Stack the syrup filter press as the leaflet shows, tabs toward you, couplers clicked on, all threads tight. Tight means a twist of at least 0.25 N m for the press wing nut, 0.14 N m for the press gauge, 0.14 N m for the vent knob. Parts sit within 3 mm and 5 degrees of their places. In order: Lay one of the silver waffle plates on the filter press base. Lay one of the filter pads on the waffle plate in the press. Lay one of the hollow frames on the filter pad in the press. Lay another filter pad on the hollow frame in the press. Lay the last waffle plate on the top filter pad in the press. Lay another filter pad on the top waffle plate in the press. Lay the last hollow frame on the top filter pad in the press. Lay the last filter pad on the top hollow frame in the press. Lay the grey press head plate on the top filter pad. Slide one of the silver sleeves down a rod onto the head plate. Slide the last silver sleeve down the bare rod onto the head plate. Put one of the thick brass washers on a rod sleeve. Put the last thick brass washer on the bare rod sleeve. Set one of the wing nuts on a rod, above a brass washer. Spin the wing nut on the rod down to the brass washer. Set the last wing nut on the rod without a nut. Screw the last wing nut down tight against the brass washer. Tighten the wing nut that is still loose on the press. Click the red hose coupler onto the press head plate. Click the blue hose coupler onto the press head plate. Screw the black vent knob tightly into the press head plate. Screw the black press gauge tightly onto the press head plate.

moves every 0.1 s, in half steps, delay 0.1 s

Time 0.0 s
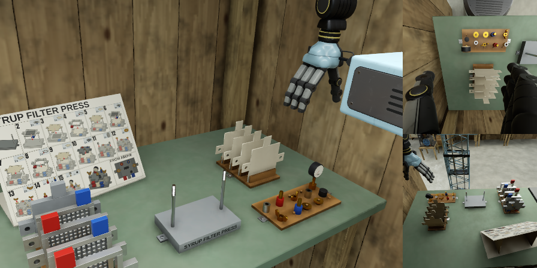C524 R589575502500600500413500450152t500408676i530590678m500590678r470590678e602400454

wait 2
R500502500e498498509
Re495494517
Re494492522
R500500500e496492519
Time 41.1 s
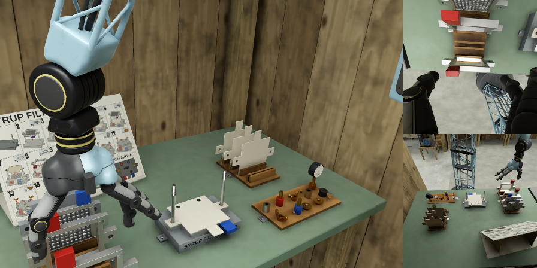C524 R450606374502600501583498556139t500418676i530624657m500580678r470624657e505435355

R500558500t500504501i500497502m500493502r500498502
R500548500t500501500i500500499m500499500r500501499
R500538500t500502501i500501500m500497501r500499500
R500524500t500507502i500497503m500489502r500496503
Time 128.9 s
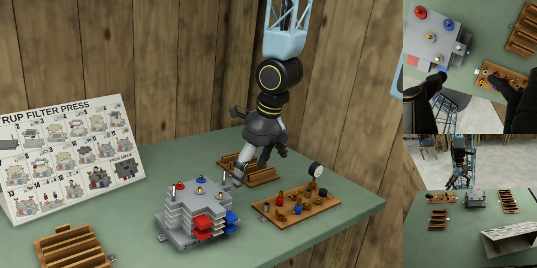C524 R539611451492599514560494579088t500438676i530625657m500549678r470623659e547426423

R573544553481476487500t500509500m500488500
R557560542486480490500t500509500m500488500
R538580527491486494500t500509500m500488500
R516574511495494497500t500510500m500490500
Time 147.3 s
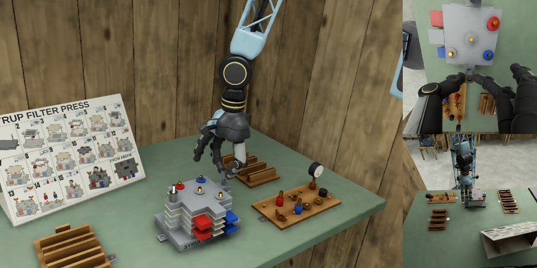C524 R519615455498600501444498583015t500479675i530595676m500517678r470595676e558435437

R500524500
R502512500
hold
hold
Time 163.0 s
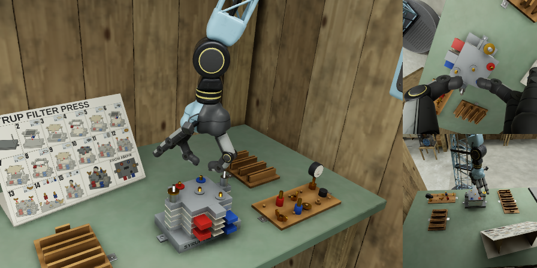C524 R506604441500600500411500545027t500474658i530624658m500524660r470624658e553429430

R611516538500424500500t500499500
R611516536500424498500
R613518537500422498500e600514554
R613518537500422500500e606516551
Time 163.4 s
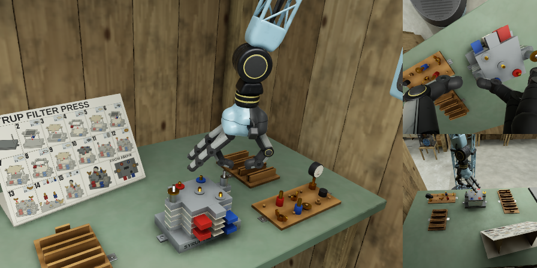C524 R530608448500600500401500488027t500473658i530624657m500524660r470624657e570430441

R613518537500424500500e604514543
R608516534500426500500e601514536
R606516534500426498500m500501500e597516530
R605516535500428498500
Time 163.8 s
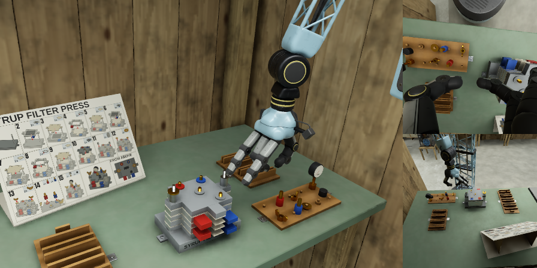C524 R556612457499600500428499430028t500473658i530624657m500524660r470625657e598434452

R600516534500432500500
R596520532500434500500
R594530531500436500500
R581546527500444500500e564540516
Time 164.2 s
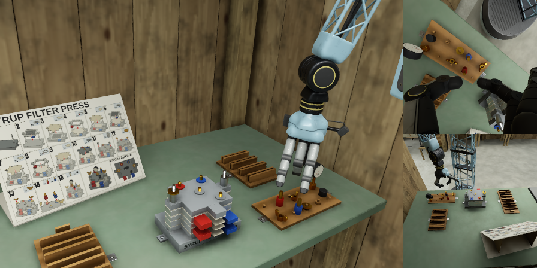C524 R575616463500600499465499406028t500473658i530625657m500525660r470625657e613437455

R554566516500462500500e534562520
R526570509502480500500
R509558504
R500534502
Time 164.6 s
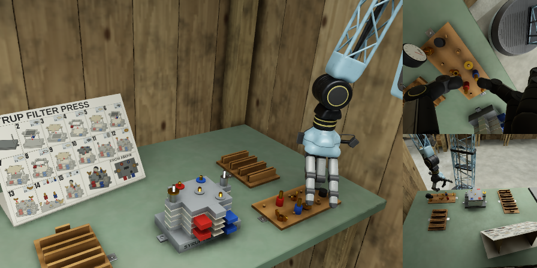C524 R585629466499600499490499401028t500473658i530624657m500525660r470625657e622448459

R500514498
hold
hold
hold
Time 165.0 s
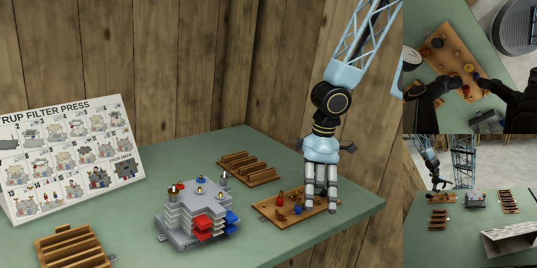C524 R585632466500600499489499401028t500473658i530625657m500525660r470625657e619452460

R500516502
R500536502
R500558502e496558511
R500570502e494570511
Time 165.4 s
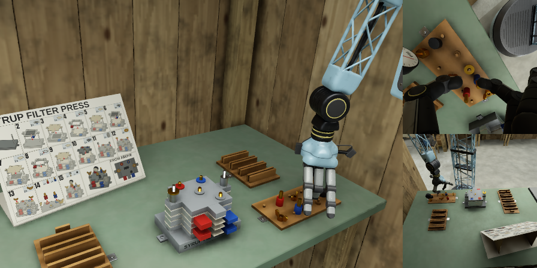C524 R585639467500600499489499401028t500473658i530625657m500525660r470625657e618458461

R502560500500500500500e498562509
R500542500e497538505
R500520500
R500506500
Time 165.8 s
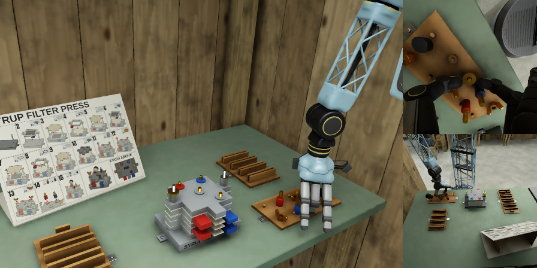C524 R585649466500600499489499401028t500473658i530625657m500525660r470625657e618467463

hold
Rt500502500m500498500
Rt500505500m500495500
hold
Rt500504500m500495500
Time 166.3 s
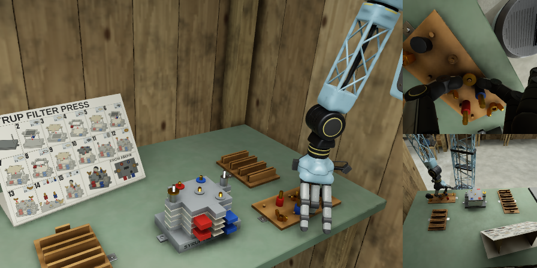C524 R585649467500600499489499401025t500475658i530625657m500523660r470625657e617468463

Rt500499500m500499500
Rt500501499i500496504m500496498r500496504
Rt500501498i500493506m500495497r500493506
Rt500503499i500493506m500495498r500493506
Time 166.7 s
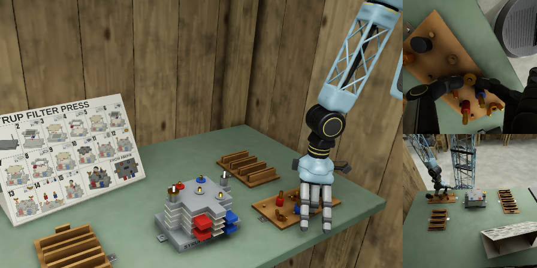C524 R585649466500600499489499401022t500476658i530623659m500521660r470623658e618468463

Ri500492506r500492506
Ri500492506r500492506
Rt500503498i500492506r500492506
R500498500i500492505r500492505
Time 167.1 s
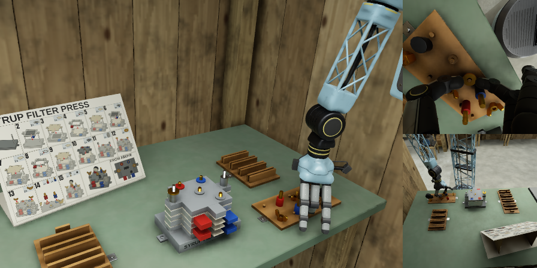C524 R585649467500600499489499401022t500476658i530613666m500521660r470613666e617468463

R500488500i500495503r500493504
R500474500
R500450500i500496502r500495503
R500426500r500495503e512432489
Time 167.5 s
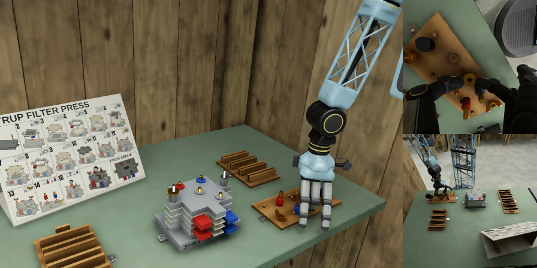C524 R585645467500600499489499401022t500476658i530607671m500521660r470605671e618465462

R500402500i500496502e523410483
R500384500i500496502r500497501e530398476
R498376498498502500500e535394469
R491378498498508500500e534400465
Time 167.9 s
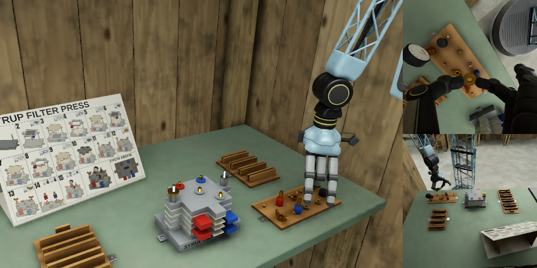C524 R585623467500600500489500401022t500476658i530601673m500521660r470600674e621447459

R473396495498530498500e514416469
R449418491498554498500e483434473
R433454489498570500500e452462483
R427482490500576500500e429482489
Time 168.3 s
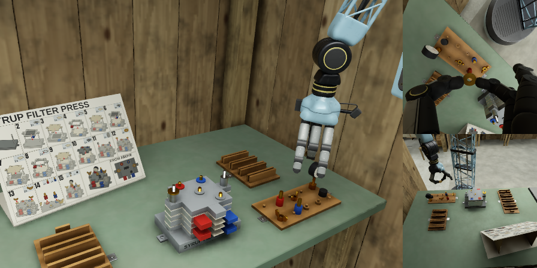C524 R578603466500600499462499408022t500476658i530600674m500521660r470600674e622427452

R427496490500580500500e415492490
R425498490498582500500e408494487
R420498487498584500500e405496484
R418500485500588498500e402496478
